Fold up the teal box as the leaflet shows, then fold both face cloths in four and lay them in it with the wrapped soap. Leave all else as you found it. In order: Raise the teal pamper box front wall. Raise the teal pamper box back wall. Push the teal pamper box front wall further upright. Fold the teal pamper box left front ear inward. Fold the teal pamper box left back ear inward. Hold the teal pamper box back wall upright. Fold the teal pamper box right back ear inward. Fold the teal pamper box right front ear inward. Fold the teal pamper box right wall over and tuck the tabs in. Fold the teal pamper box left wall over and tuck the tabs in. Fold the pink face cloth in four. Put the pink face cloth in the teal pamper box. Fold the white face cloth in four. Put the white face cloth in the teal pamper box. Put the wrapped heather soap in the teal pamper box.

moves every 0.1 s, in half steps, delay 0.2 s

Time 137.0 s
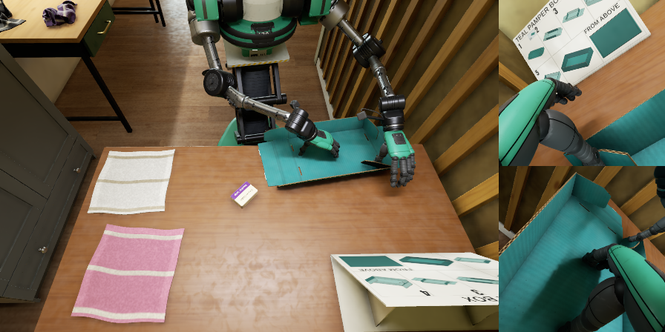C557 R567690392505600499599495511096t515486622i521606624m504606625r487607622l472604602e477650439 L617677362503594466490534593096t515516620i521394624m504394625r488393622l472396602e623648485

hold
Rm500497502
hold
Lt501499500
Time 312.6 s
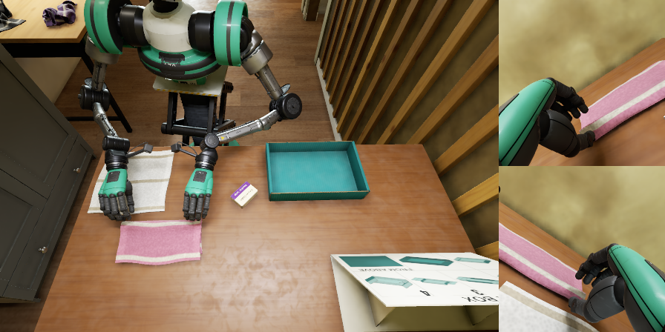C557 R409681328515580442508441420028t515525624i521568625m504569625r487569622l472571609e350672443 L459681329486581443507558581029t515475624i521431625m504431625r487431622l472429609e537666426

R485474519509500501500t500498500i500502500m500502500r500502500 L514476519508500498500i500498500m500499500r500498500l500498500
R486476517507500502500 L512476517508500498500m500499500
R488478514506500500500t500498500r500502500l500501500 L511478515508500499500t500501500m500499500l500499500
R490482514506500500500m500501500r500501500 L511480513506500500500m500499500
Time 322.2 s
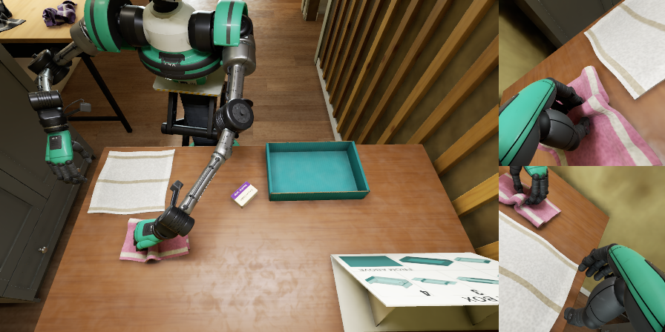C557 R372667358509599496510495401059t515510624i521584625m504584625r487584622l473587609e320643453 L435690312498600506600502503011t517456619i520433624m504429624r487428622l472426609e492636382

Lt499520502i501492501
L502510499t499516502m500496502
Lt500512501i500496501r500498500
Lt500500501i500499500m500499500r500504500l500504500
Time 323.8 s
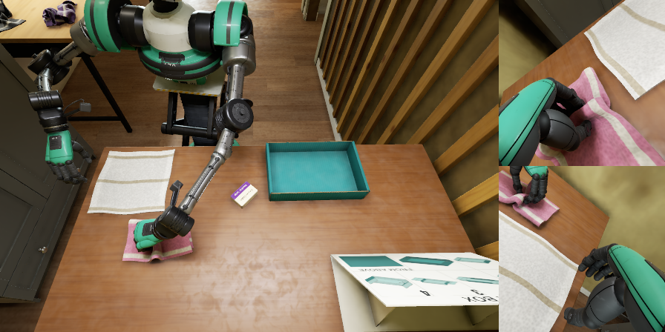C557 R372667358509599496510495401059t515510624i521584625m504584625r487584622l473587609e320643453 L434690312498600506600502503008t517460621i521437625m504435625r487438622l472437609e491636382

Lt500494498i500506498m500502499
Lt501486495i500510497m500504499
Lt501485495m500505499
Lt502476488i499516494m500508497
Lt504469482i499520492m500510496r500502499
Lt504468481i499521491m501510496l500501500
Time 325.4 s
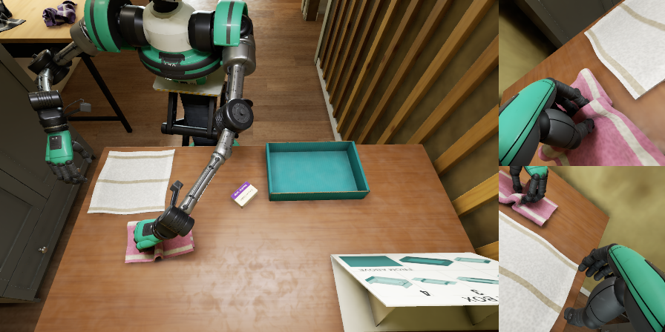C557 R372667358509599496510495401059t515510624i521584625m504584625r487584622l473587609e320643453 L434690312498600506600502503003t522459622i528441625m505440624r487442622l472442609e491636382

L504496501r500502500
L503484501
L503474501t499465480m501510496
L501468502i491522491
L501462502m501511496r500501500l501501500
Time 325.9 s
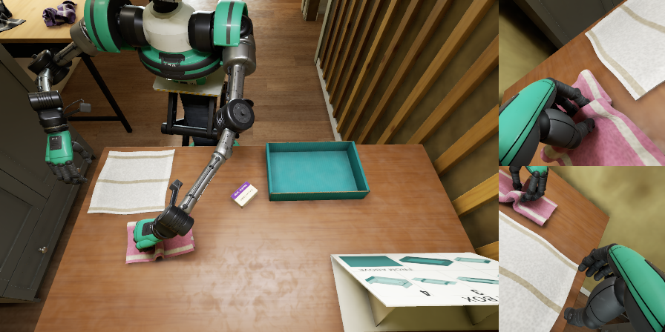C557 R372668358509599496510495401059t515510624i521584625m504584625r487584622l473587609e320643453 L435688312499600507600501503003t523459622i529440625m504440624r487444622l472442609e492635382

L500460500499498498500t499465479i491523490r500502500
L500454500i492524489m500511495l500502500
L500452500502500499500t499464479m500512495
L501448502t499464478i491524490
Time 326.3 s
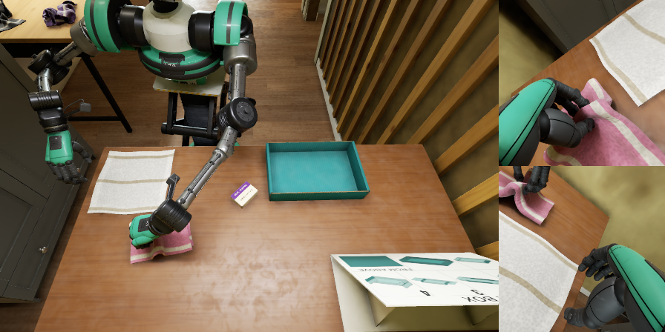C557 R372667358509599496510495401059t515510624i521584625m504584625r487584622l473587609e320643453 L435680312499600506600500504003t523458622i529440625m505441625r487445622l473443609e494634382

L501448502r500501500
L505448503500498500500t500464478i494526489
L510452505500496500500i498527488r500501500l500501500
L513458506500494500500t502464478i499528488
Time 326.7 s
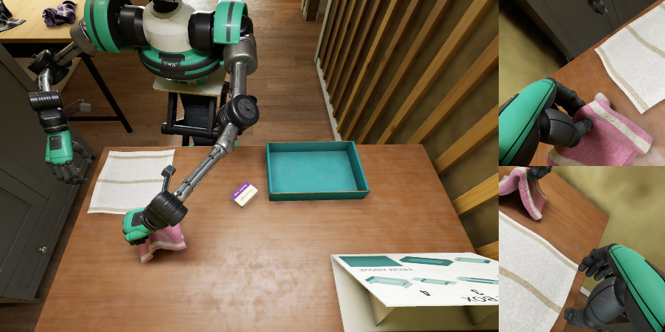C557 R372667358509599496510495401059t515510624i521584625m504584625r487584622l473587609e320643453 L435670312499600507600501504002t519457622i521439626m504442625r487446622l472445609e495630381

L513462508500494500500r500501500
L515466508500492500500m501511495
L513470508500494500500m501512495
L513476506500494500500r500501500e524494503
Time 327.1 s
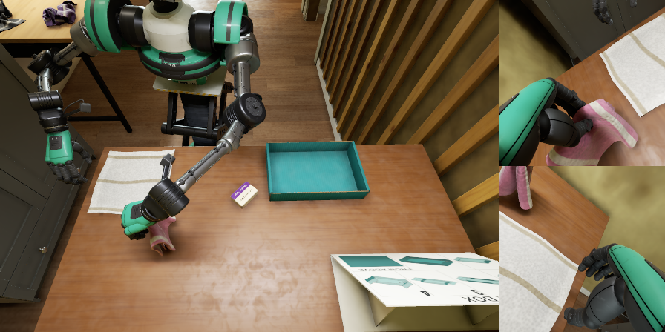C557 R372667358509599496510495401059t515510624i521584625m504584625r487584622l473587609e320643453 L437662313499600507600501508002t519457623i521439626m504442625r487447622l472446609e500629381

L510480505500496500500t502463477e521492502
L506486505500496500500l500501500
hold
L500498500i498528487m500512494
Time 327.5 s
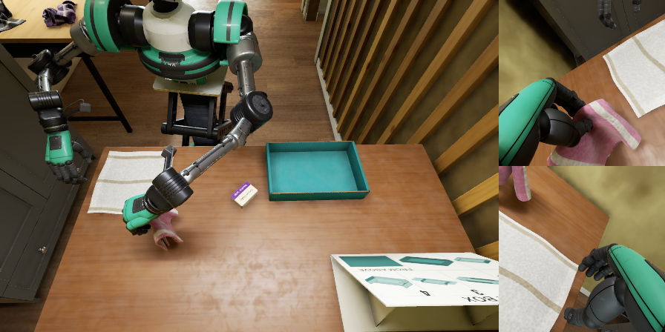C557 R372668358509599496510495401059t515510624i521584625m504584625r487584622l473587609e320643453 L440657315498600506599501512002t519458623i521439626m505442625r487448622l472446609e505628381

hold
hold
hold
hold
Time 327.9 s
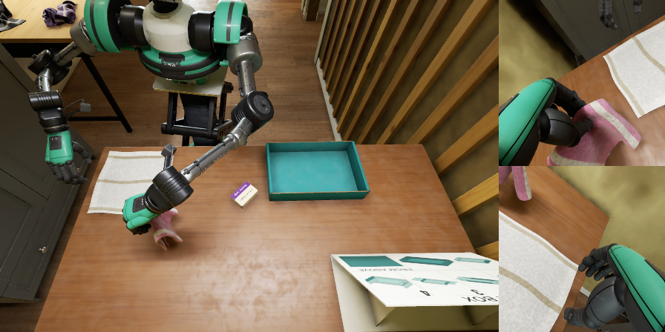C557 R372667358509599496510495401059t515510624i521584625m504584625r487584622l473587609e320643453 L440657315498600506599501512002t519458623i522439626m504442625r487448622l472447609e506628381

hold
hold
hold
hold
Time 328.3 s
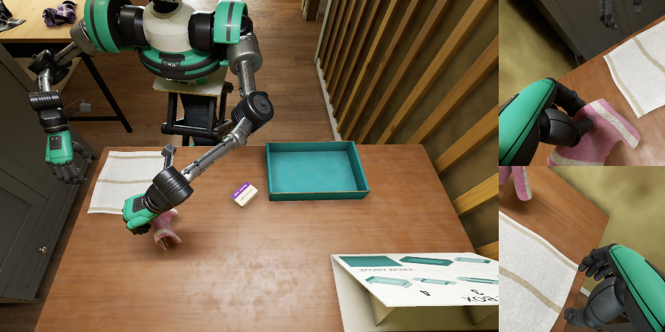C557 R372667358509599496510495401059t515510624i521584625m504584625r487584622l473587609e320643453 L440657315498600506599501512002t519458623i522439626m504442625r487448622l472447609e505628381

hold
hold
hold
hold
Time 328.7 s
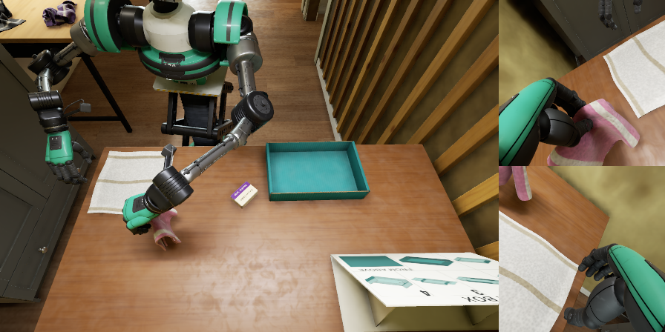C557 R372667358509599496510495401059t515510624i521584625m504584625r487584622l473587609e320643453 L440657315498600506599501512002t519458623i522439626m504442625r487448622l472447609e505628381

hold
hold
hold
hold
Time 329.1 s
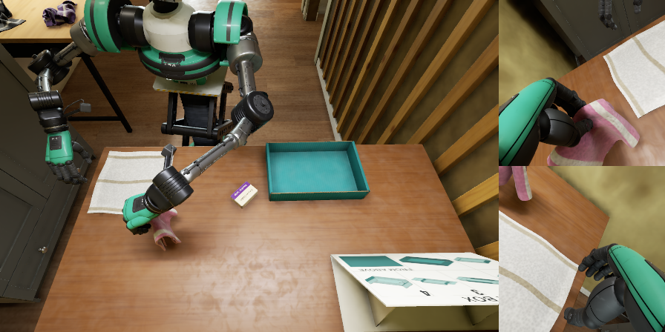C557 R372667358509599496510495401059t515510624i521584625m504584625r487584622l473587609e320643453 L440657315498600507599501512002t519458623i522439626m504442625r487448622l472447609e505628381

hold
hold
hold
hold
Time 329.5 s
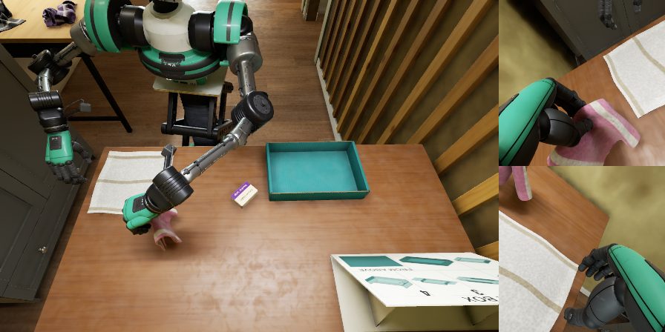C557 R372667358509599496510495401059t515510624i521584625m504584625r487584622l473587609e320643453 L440657315498600507599501512002t519458623i522439626m504442625r487448622l472447609e505628381

hold
hold
hold
hold
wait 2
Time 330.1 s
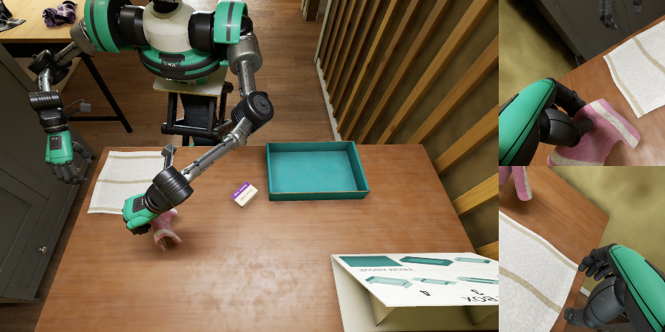C557 R372667358509599496510495401059t515510624i521584625m504584625r487584622l473587609e320643453 L440657315498600507599501512002t519458623i522439626m504442625r487448622l472447609e505628381

hold
Le492510501
Le484518503
Le478522505
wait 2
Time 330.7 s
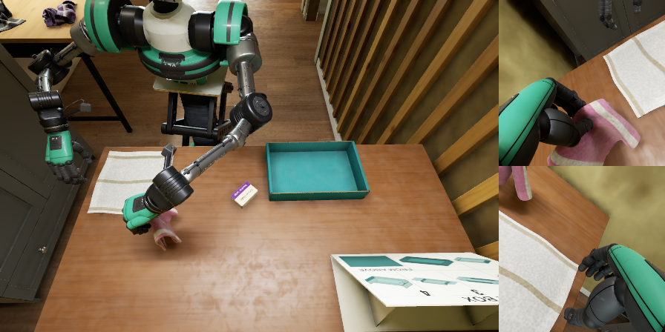C557 R372668358509599496510495401059t515510624i521584625m504584625r487584622l473587609e320643453 L440657315498600507599501512002t519458623i522439626m504442625r487448622l472447609e504630381

hold
hold
hold
hold
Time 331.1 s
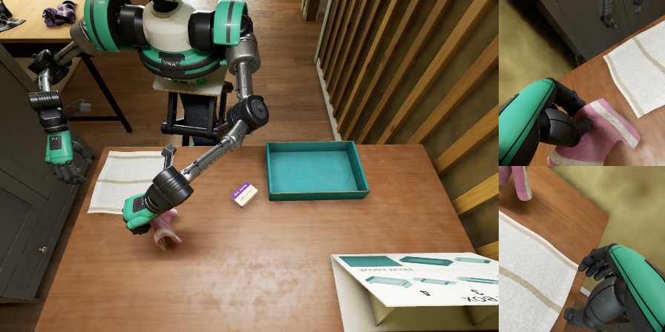C557 R372668358509599496510495401059t515510624i521584625m504584625r487584622l473587609e320643453 L440657315498600507599501512002t519458623i522439626m504442625r487448622l472447609e502632382

L512492505500494500500e512514505
L524488509501488502500e528522510
L533486512499486503500
L534484514499486503500
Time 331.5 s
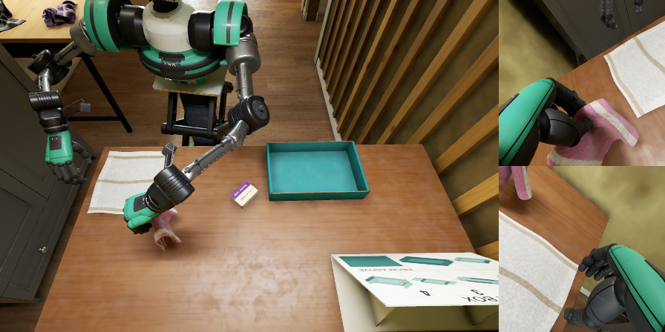C557 R372668358509599496510495401059t515510624i521584625m504584625r487584622l473587609e320643453 L441656315498600506599501515002t519458623i522439626m504442625r487448622l472447609e503632382

L534482514499484503500
L534484514501484504500
L536484514501484504500
L540484514501482502500
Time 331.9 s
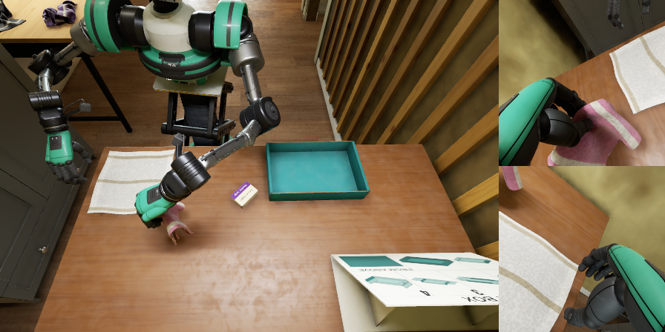C557 R372667358509599496510495401059t515510624i521584625m504584625r487584622l473587609e320643453 L447653318495600505597504525002t519457623i522439626m504442625r487448622l472447609e511637385

L543484516499480503500
L547486516499480504500
L550486518499482504500
L554486517499482503500
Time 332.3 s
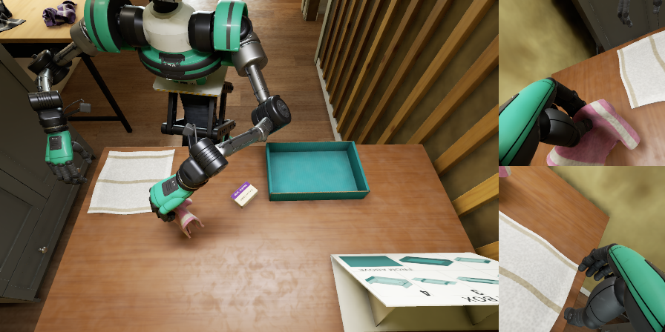C557 R372668358509599496510495401059t515510624i521584625m504584625r487584622l473587609e320643453 L455650321492600504593506537002t519457623i522439626m504442625r487448622l472447609e520639389

L558486517497480503500
L560488519495480504500
L565490519495480506500
L569492518495478506500
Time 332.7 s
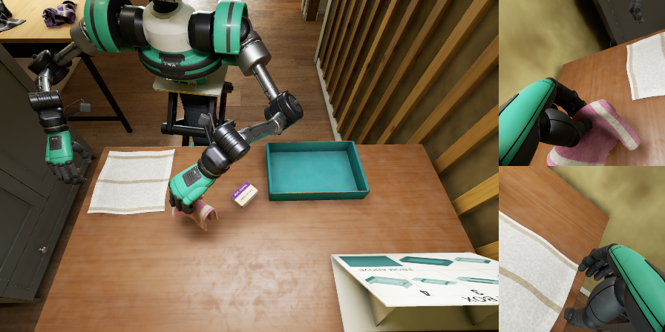C557 R372668358509599496510495401059t515510624i521584625m504584625r487584622l473587609e320643453 L466647324489599500586510549002t518457623i522439626m504441625r487447622l472447609e530642395

L573492519495476506500
L576492520495476506500
L579492519495476506500e561484565
L581494518495476506500
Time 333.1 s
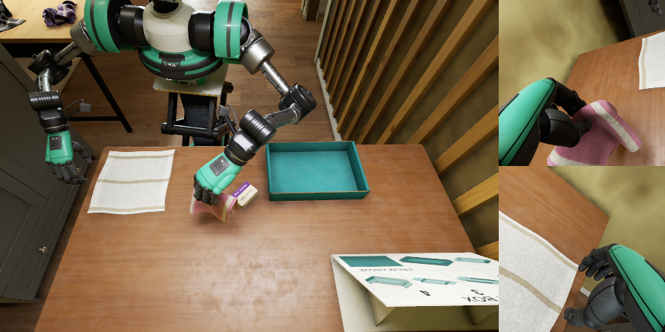C557 R372668358509599496510495401059t515510624i521584625m504584625r487584622l473587609e320643453 L480645328485599494577515562002t518457623i522439626m504441626r487447622l472447609e542643405

L582492520495476504500
L583494522495474506500
L582494520495474506500
L582496520495474504500
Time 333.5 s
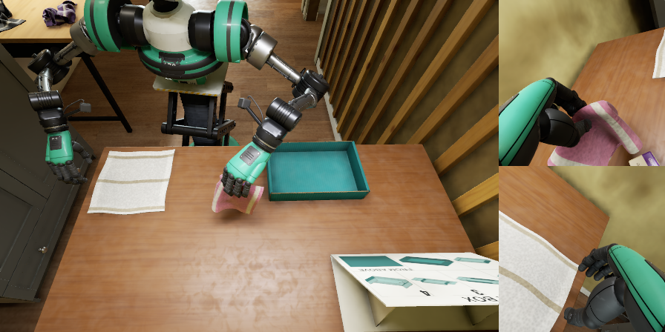C557 R373668358509599496510495401059t515510624i521584625m504584625r487584622l473587609e320643453 L497644332483598488565521573002t517457622i522439626m504441626r487447622l472447609e554639419

L582496520494476502500
L584498519492476502500
L584500519492476502500
L584502519494476502500
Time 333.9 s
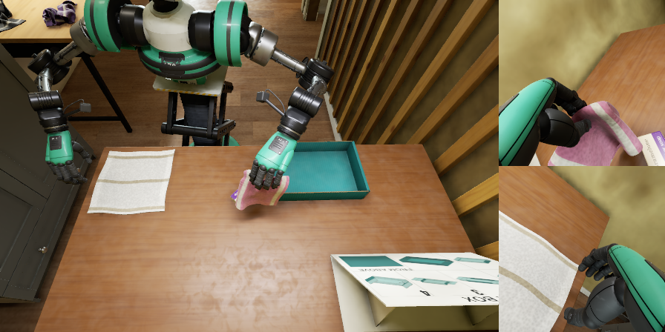C557 R372667358509599496510495401059t515510624i521584625m504584625r487584622l473587609e320643453 L513643336482596480551526582002t517457622i522439626m504440626r487447623l472447609e560638434

L582502520494478502500r501502499
L579502519494478502500
L574502516494480500500
L572502515494480500500
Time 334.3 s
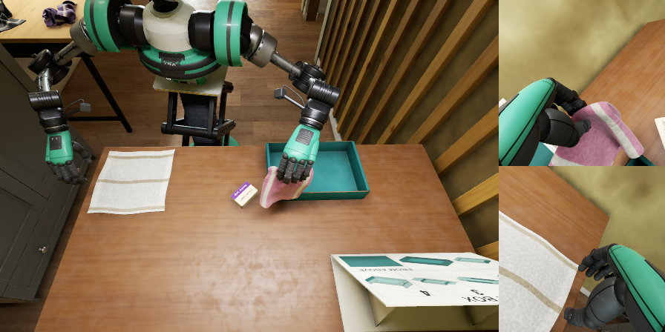C557 R372667358509599496510495401059t515510624i521584625m504584625r487584622l473587609e320643453 L530643339484595472537532587002t516457622i523439626m504440626r487447623l472447609e557648443

L568504516494480500500
L566504517494480502500
L561504514494482502500t505464478
L559502513494484502500
